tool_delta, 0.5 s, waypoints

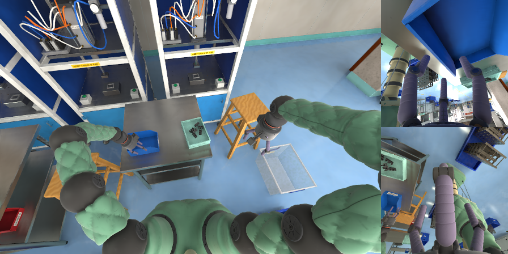R 306 627 341, 0 100 0, 93 0 -37, 102. L -337 956 474, 37 93 8, -20 0 98, 68. Camera 1048, 0 83 56, 100 0 0

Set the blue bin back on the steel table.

R500500500 L482481415500500500500
